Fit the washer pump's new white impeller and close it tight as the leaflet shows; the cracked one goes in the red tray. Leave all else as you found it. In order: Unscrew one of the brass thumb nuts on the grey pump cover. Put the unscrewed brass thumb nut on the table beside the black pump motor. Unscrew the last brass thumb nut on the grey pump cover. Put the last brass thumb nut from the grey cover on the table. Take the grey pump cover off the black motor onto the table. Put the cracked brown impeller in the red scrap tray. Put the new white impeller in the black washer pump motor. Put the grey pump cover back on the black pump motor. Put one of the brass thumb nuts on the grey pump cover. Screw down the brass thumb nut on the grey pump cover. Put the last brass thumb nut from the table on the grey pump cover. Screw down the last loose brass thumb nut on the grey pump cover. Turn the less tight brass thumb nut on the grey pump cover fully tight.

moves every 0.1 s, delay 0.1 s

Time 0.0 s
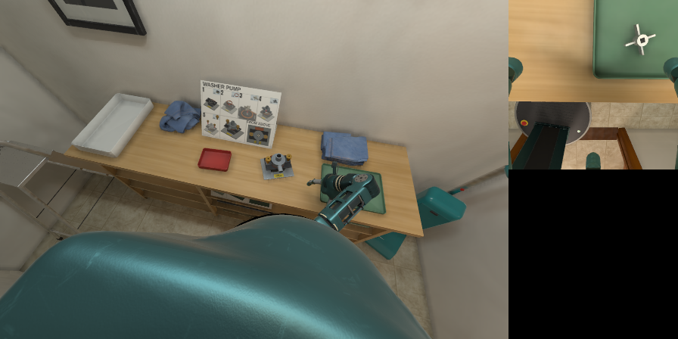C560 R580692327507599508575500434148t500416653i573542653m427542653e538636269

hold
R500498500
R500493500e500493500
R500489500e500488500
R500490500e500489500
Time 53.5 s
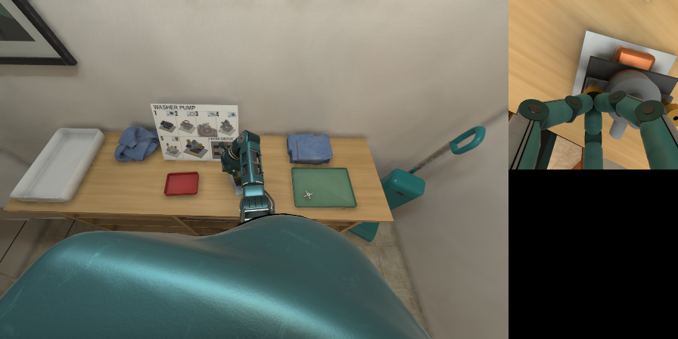C560 R480692356501600502598499518004t500490651i509505651m491505651e502631294

R500496499498487500500t500490505i509505504
R500496499499518500500t500492504m493504504
R500497500500542500500t500502499m496502502
R501498498500554501500t500505498i497498499m502499499
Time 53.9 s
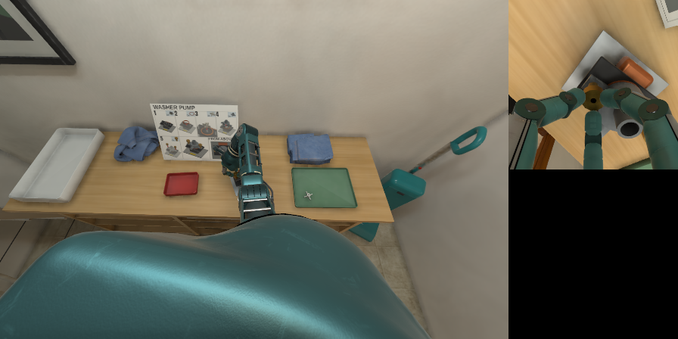C560 R480691355501600500590499544018t500481655i515509654m486508654e502629295

R500498498500556501500t500506497i495497498m504498497
R500500499500556500500
R499501500500556500500
R499501500501557500500m501499500
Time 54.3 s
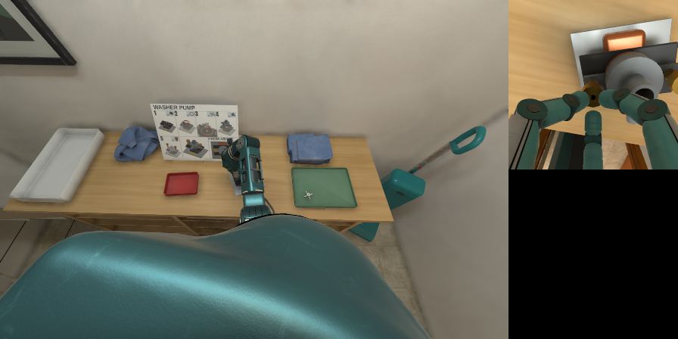C560 R480690355500600499591499459013t500486653i513508653m487507653e502637283

R499501500501554499500
R499505500501535500500
R500511500501511500500
R501511499500483499500
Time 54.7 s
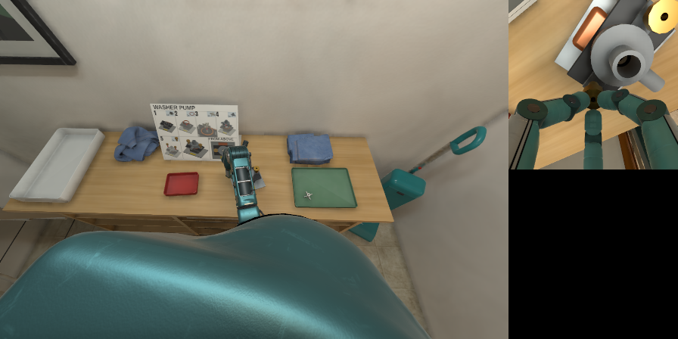C560 R480691355500600500545500410011t500487652i512507653m488507653e500640275

R501510499499459499500
R501510500499447499500
R501509500499443500500
R500509500498442500500
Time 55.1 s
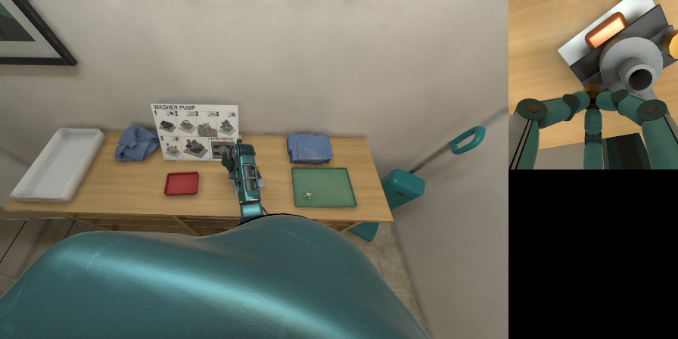C560 R480692356501600501578500437009t500486652i511506652m490506652e502639280

R500509500498441500500m498501501
R500509500499441501500m498501502
R500509499498443501500m497502502
R499509499498460501500
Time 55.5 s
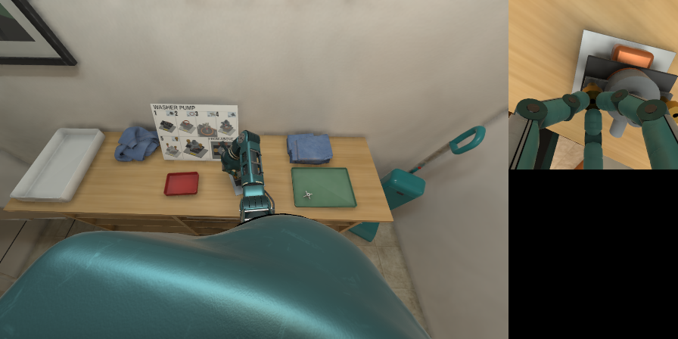C560 R480692356501600501599499515009t500486652i511506652m490506651e502631293

hold
Ri502501502m496502503
hold
R499508498t500498500i504502502m494504503
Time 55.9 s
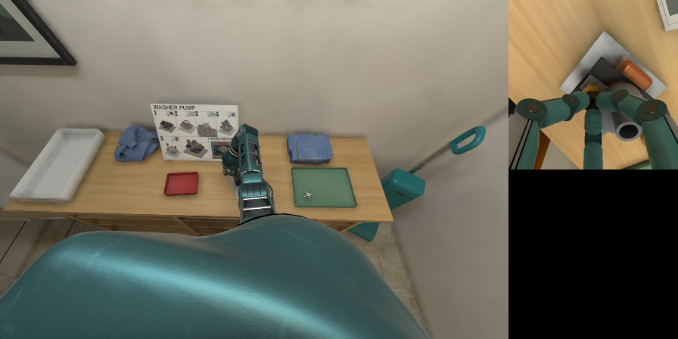C560 R480692356500600501588499548009t500486652i511506651m490506651e501627299

R499501498t500492500i510506503m487507503
R499493499t500485500i517510502m480511502
R499491500499513500500t500488500i519511502m479512502
R500493500500531500500i509505499m493504499
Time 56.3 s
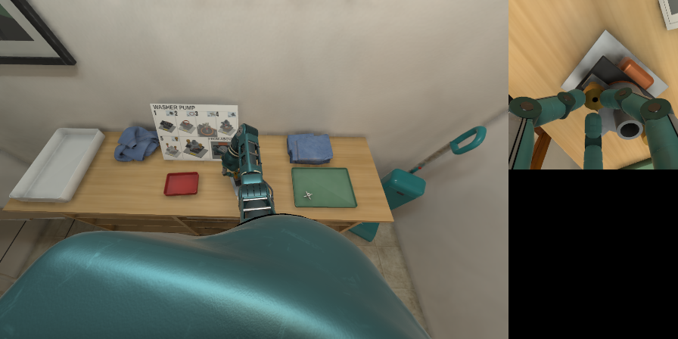C560 R480691355500600500588500548027t500479652i518510654m480511654e502627298

R501498498500541501500i501500499m501499499
R500499498500543501500i496498499m505497499
R500505499500529500500
R499513500500512500500
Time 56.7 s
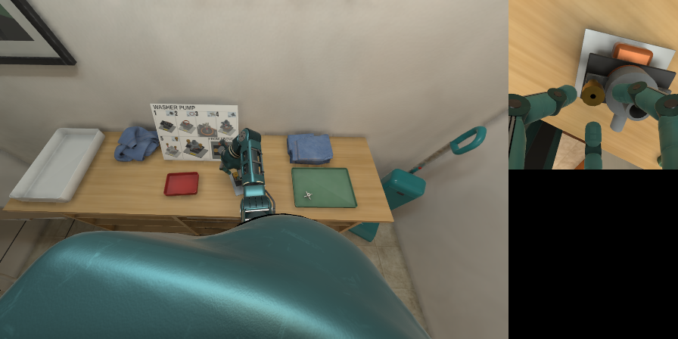C560 R480689355500600499600500496042t500472652i526515653m474515653e503633289

R499515501
R500513500
R501508500
R501505499
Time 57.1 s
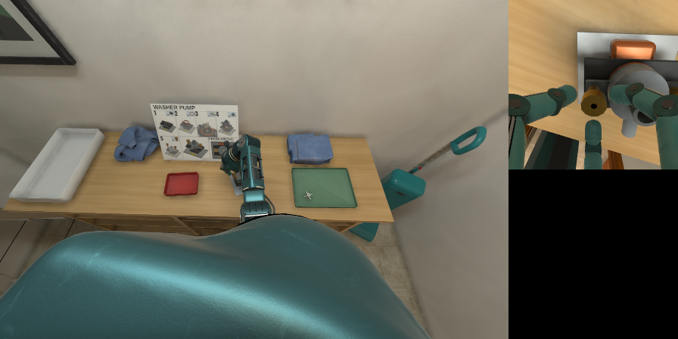C560 R480694355500600499599500485040t500472652i524514653m475514653e503635287

hold
hold
hold
R499501500501500500500t500504500i496498500m504498500
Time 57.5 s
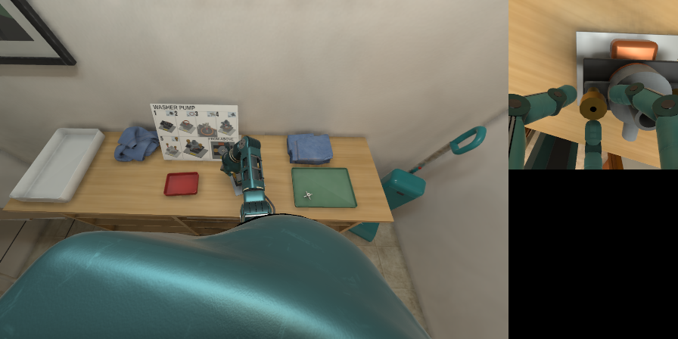C560 R480695355500600499599500486040t500472652i524514653m476514653e503635287

R499500500501497500500t500510500i491495500m509495500
R500500500500485500500t500502499i497498499m503498499
R500500500500471500500t500507497i491495496m510494496
R500500500500464500500t500504500i499500500m503498500
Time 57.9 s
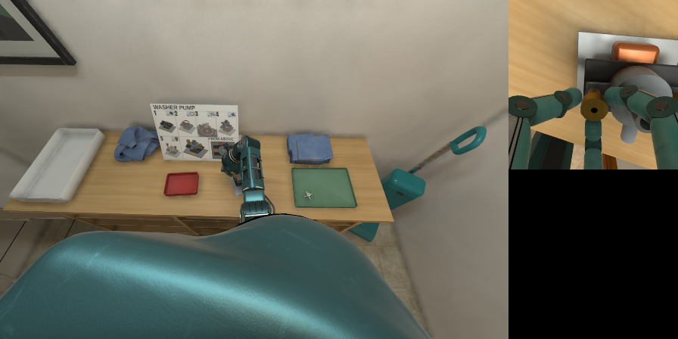C560 R480695355500600500600500495027t500478652i519511653m481511653e503634288

R500500501500463500500t500503501i501501501
R500500501499463500500t500501500i496498499m503498499
R500499499499466500500t500506496i487492493m511494493
R499497499500479500500t500511493i480489488m518490488
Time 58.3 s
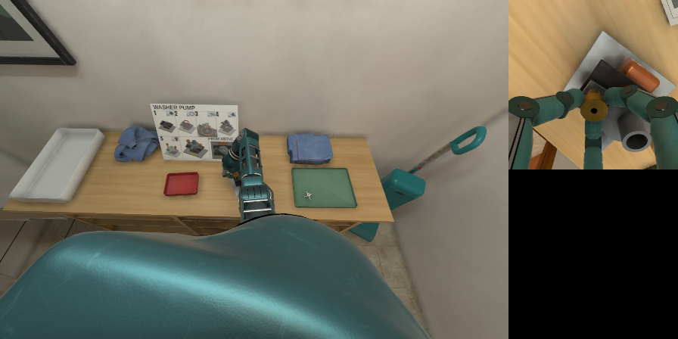C560 R480696355500600500588500547025t500480653i519511653m483510653e502627298

R499496500500492500500t500512494i482490490m517491490
hold
Rt500511495m515492492
Rm515492492
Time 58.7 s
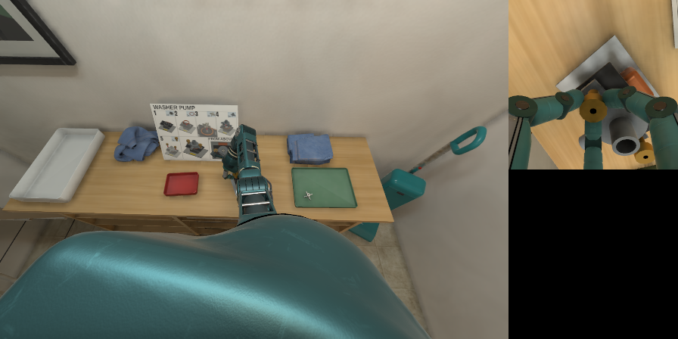C560 R480695355500600500578500563022t500480651i517510651m484509651e500624301

Rm515492492
R500498500
R500492500
R500485500500501500500
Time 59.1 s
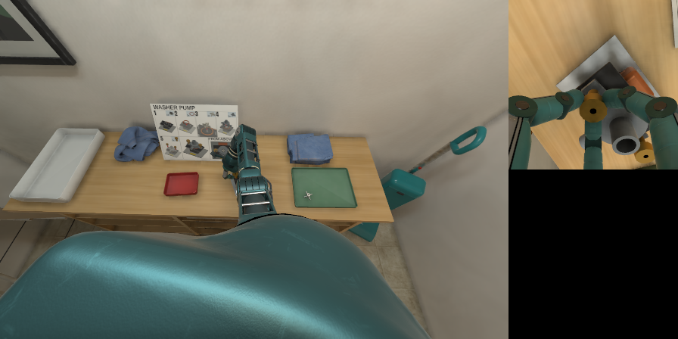C560 R480694355500600500578500563022t500480651i517510651m484509651e500624301

R498476499500503500500
R494473495500506500500
R482490488500508500500
R471512481500509500500
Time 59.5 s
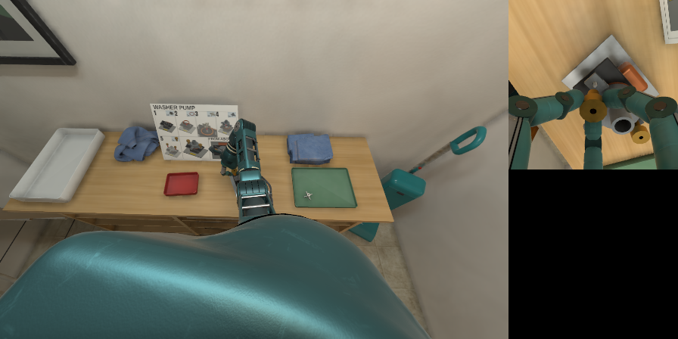C560 R479685354500600500581500559022t500480651i517510651m484509651e500626299

R467528479500508500500
R470536481500506500500
R478541486500504500500
R486541491
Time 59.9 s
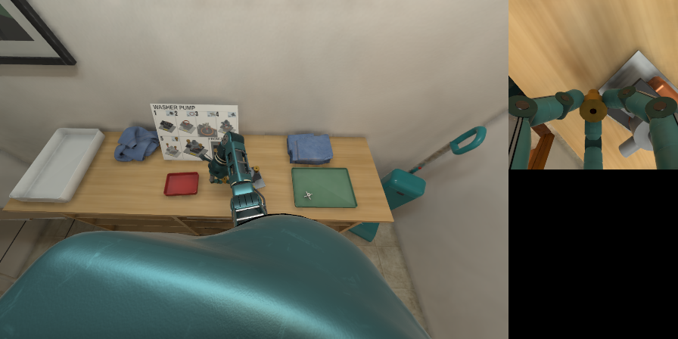C560 R466695346500600500587500550022t500480651i517510651m484509651e496631291

R493535496
R497528499m516492492
R500520500m516492492
R500513500m516492492
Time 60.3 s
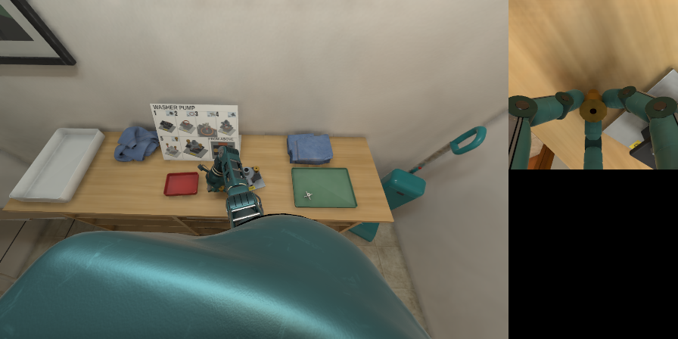C560 R462710344501600500588500548022t500480651i517510651m484509651e493630292

R500507500m516492491
Rm516492491
Rm516492491
Rm516493491
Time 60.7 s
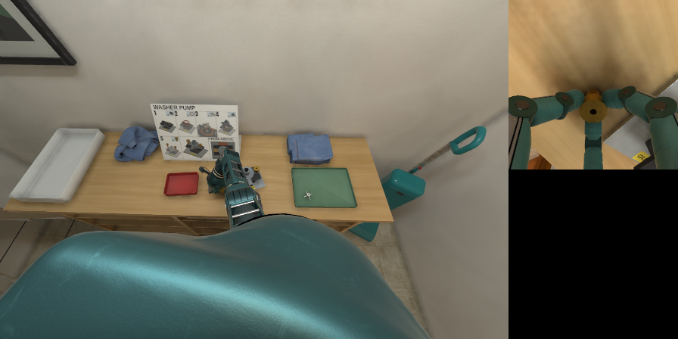C560 R462714344500600500588500548022t500481651i517510651m484509651e493628295

Rt500508497i487493494m512494494
Rt500503499i496497498m504498498
Rt500499500i501500500m500500501
Rt500499500i501501500m499500500
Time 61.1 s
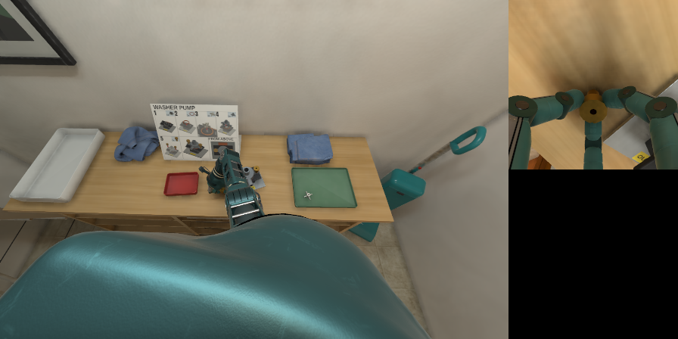C560 R462714344500600500588500548022t500480651i517510651m484509651e493628295

Rt500498500i501501500m499501500
Rt500498500i502501500m498501500
Rt500494500i506503500m494504500
Rt500493501i507504501m492505501
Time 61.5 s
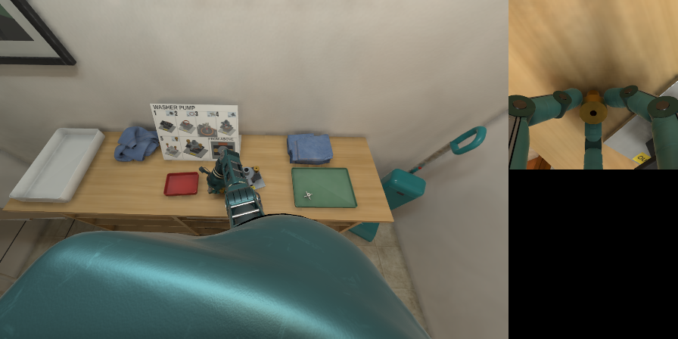C560 R462714344500600500588500548027t500478651i519511651m482511651e493628294

Rt500494501
hold
hold
Rt500499500
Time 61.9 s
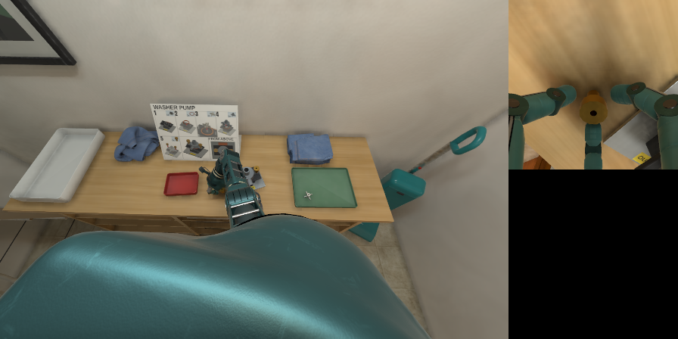C560 R462714344500600500588500548043t500471652i526515652m474515652e493628294

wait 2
R500489500
R501479500500502500500
R503477500500509500500
R505480501500516500500
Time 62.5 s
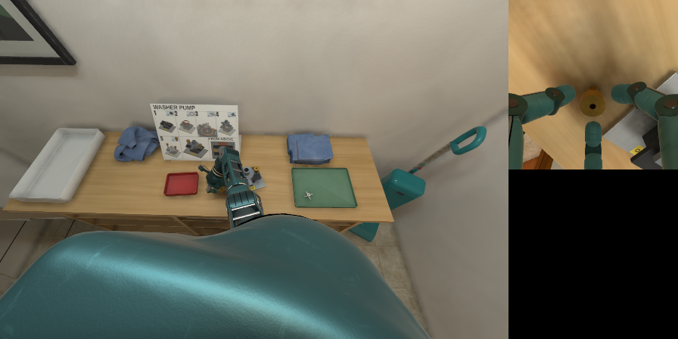C560 R462710344500600501588500548043t500470652i526515652m474515652e494631292

R507481503500519500500
R509481504500520500500
R511483505500520500500
R512484506500520500500
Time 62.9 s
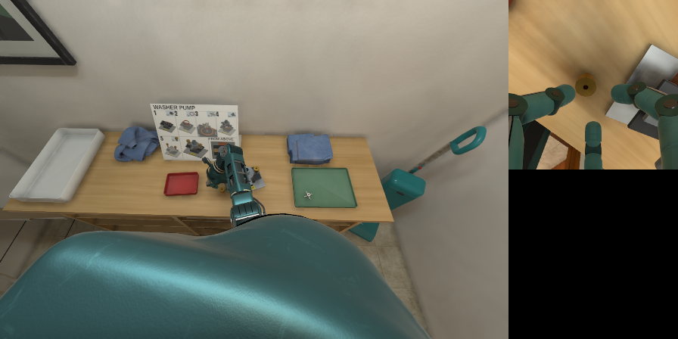C560 R465701345500600501597500523043t500470652i526515652m474515652e497635285

R512485506500519500500
R513485506500519500500
R514486506500519500500
R514486507500520500500
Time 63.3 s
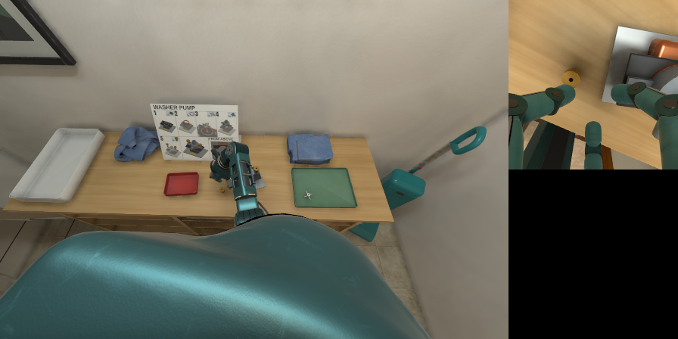C560 R470694347500600500600500494043t500470652i526515652m474515652e500637281

R514488507500520500500
R515489507500519500500
R515490507500519500500
R515492507500519499500
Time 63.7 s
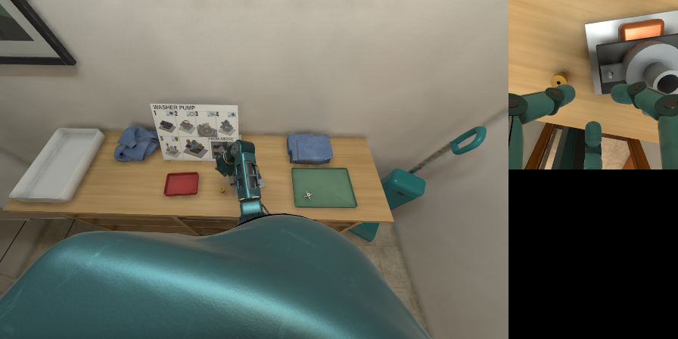C560 R476689350500600500594500466043t500470652i526515652m474515652e502639279

R516493508501519499500
R517494509501519500500
R518495509500520500500
R520496509500520500500
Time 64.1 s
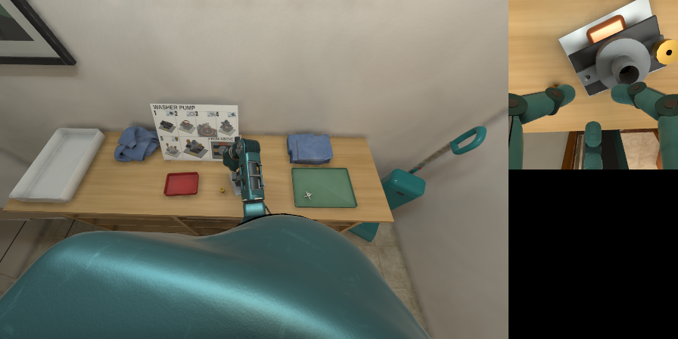C560 R483686354500600501580500440043t500470652i526515652m474515652e503639278

R520497509500519500500
R520498509500519500500
R520498510500519499500
R519498509500519499500
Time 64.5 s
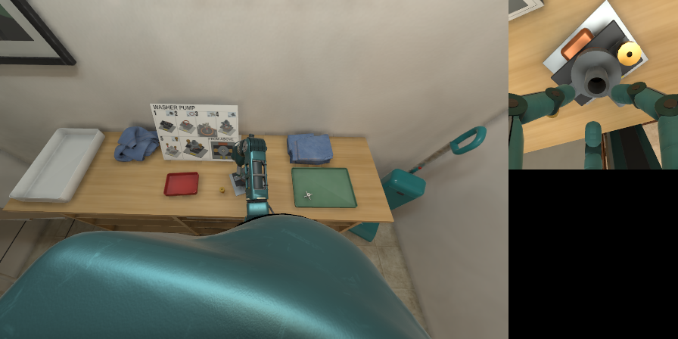C560 R492684358499600500559500420043t500470652i526515652m474515652e505639279

R519498509501520500500
R519499509501520500500
R518499509500518500500
R516498508500516499500
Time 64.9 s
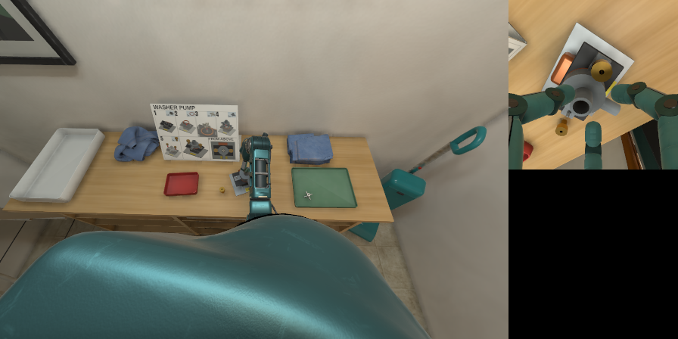C560 R499684361500600500537501407043t500470652i526515652m474515652e506638280

R510499504500510499500
R503500501
R500500500
hold
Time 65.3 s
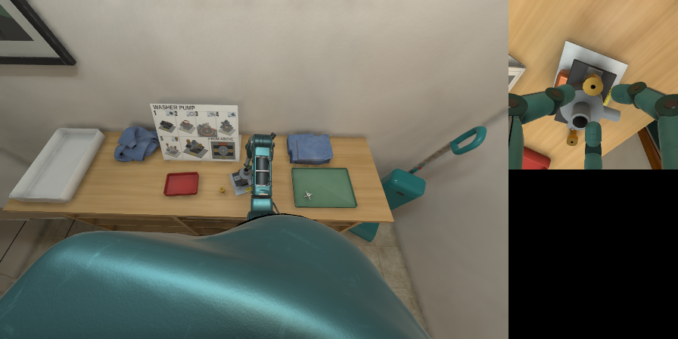C560 R504683364500600500519500402043t500470652i526515652m474515652e507638281

R500501500t500502500i498499500m502499500
R500507500t500507500i493496500m507496500
R499514500t500511500i490494500m510494500
R499518500499499500500t500511500i490494500m510494500
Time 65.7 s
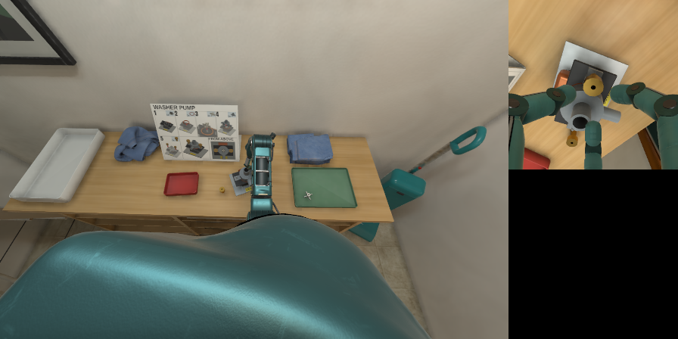C560 R504685364500600500519500402039t500472652i524514652m476514652e507638281

R499518500t500508501m507496500
R500517500t500503498i494497497m506497497
R500516500500497500500t500501500i498499500m502499500
R500510500500479500500t500502499i498499499m502499499
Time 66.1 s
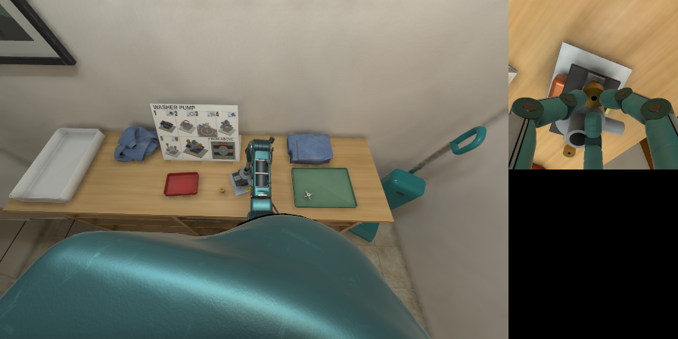C560 R504692364500600499520499402016t500484652i514508652m486508652e507638281

R499507499500460501500t500507498i494496498m508496497
R499507500499448501500t500513495i487493494m514492492
R500507500499444501500t500514493i484491491m517490489
R500507501499443501500t500512494i489493493m517490490
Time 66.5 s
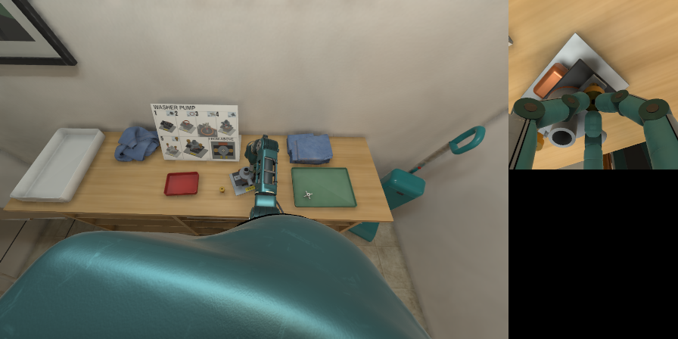C560 R504693365501600500563499423008t500487651i507504648m487507651e510636286

R501506501499442500500i494497496
R501506501500442500500
R501505503500444501500
R500500503499461501500
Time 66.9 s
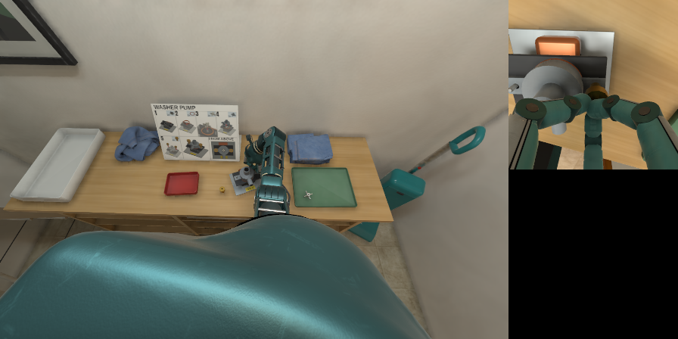C560 R504693365501600500599499485001t500489650i501501645m488507651e513626300

R500494503
R499492504501515500500
R499493504501541500500
R499498498500553500500t500510495i493496496
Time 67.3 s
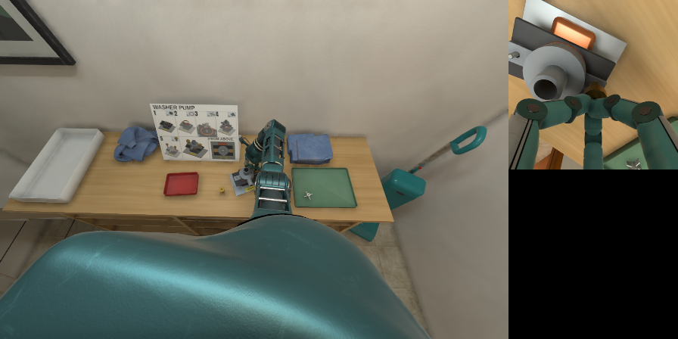C560 R504692363500600499596500526000t500490650i502501646m491505650e513622302

R500498498501556500500t500495503i509505507m496502503
R500499498501557500500t500498501i506503504m500500501
R499501500500557500500t500497502i509505506m497502502
R499501501500555500500
